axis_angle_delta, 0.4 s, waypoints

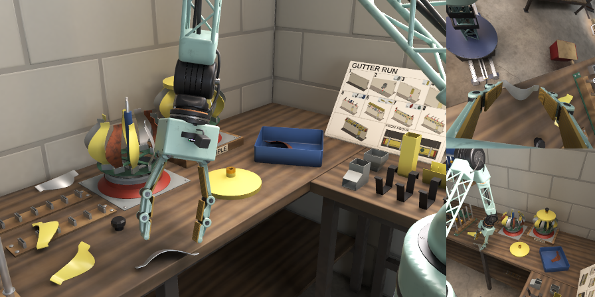R 595 115 845, -16 39 -91, 44 85 29, 106. Base. Camera -42 624 1371, 64 -67 -38, -73 -69 -1

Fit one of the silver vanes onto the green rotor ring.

position: -0.2 -2.9 0.9; rotation: 0.91 -0.15 -0.39 22.7; gripper: 7.2
base: 0.0 0.0 0.0
